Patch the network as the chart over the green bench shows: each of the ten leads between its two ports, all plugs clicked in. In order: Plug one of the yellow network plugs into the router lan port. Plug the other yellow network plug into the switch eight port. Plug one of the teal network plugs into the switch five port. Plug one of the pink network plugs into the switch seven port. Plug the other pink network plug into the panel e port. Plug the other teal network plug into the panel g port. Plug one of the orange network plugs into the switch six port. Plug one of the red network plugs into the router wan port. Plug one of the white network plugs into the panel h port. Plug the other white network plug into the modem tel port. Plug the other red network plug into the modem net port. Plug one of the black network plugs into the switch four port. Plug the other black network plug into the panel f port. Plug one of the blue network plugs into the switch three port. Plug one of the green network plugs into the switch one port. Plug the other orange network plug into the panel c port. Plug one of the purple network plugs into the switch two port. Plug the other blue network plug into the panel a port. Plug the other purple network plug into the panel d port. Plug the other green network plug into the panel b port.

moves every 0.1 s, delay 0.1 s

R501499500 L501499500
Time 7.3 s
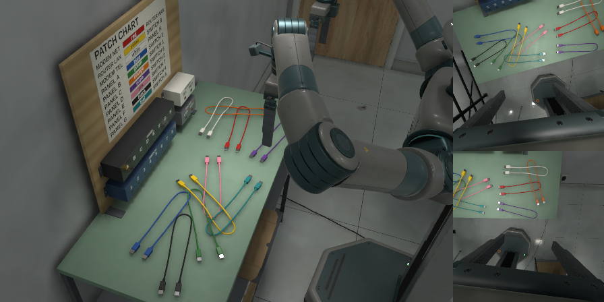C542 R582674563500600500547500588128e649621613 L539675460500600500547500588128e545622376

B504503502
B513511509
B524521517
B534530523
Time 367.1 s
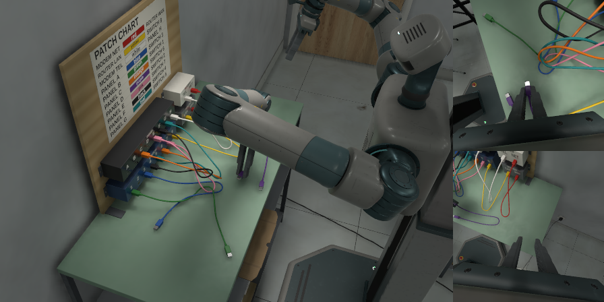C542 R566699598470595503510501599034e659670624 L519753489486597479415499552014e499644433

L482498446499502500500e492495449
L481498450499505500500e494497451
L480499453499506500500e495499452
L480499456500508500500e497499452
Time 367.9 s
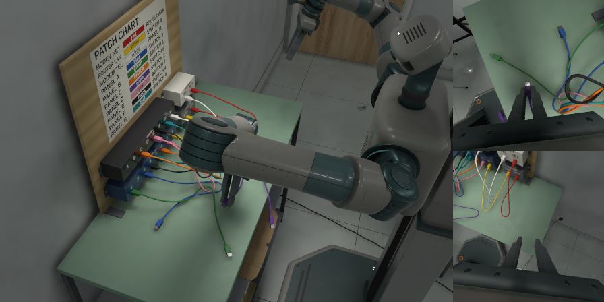C542 R566698598470595503510500599034e659670623 L507752460485597481421499561014e496642403

L497499493499501500500
hold
hold
hold
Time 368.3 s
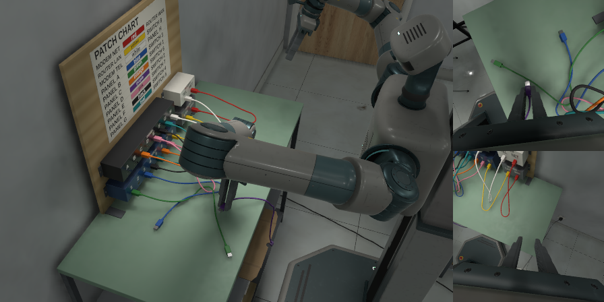C542 R566699598470595503510501599034e659670623 L506752458484597480422500562014e496642402

hold
hold
hold
hold
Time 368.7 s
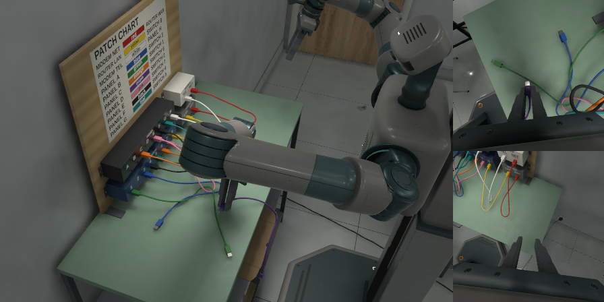C542 R566699598470595503510500599034e659670624 L506752458484597480422500562014e496642402

hold
hold
hold
hold
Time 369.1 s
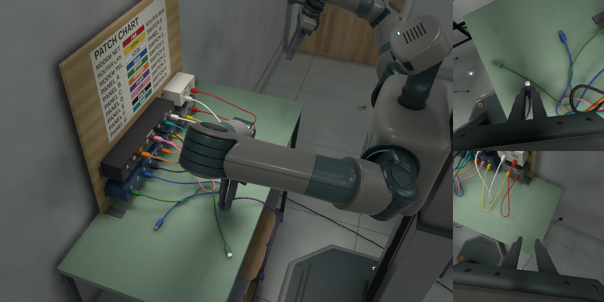C542 R566699598470595503510500599034e659670624 L506752458484597480422500562014e496642402

hold
hold
hold
hold
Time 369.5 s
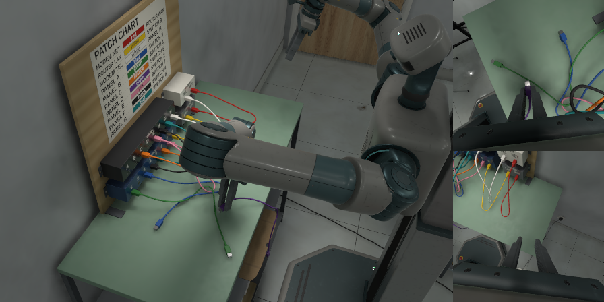C542 R566699598470595503510500599034e659670624 L506752458484597480422500562014e496642402

hold
hold
hold
hold
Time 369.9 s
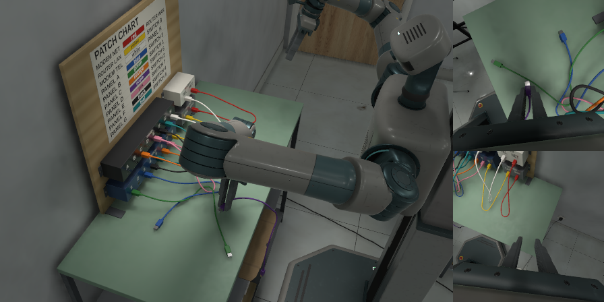C542 R566699598470595503510500599034e659670624 L506752458484597480422500562014e496642402

hold
hold
hold
hold
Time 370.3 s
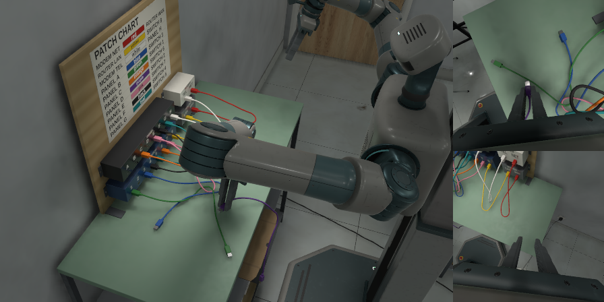C542 R566699598470595503510500599034e659670624 L506752458484597480422500562014e496642402

hold
hold
hold
hold
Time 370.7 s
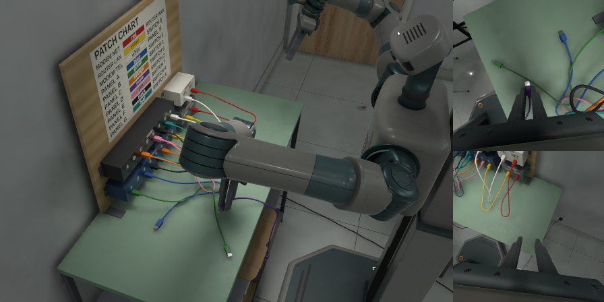C542 R566699598470595503510500599034e659670624 L506752458484597480422500562014e496642402

hold
hold
hold
hold
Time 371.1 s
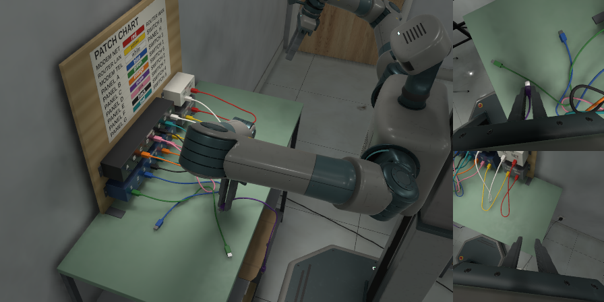C542 R566699598470595503510500599034e659670624 L506752458484597480422500562014e496642402

hold
hold
hold
hold
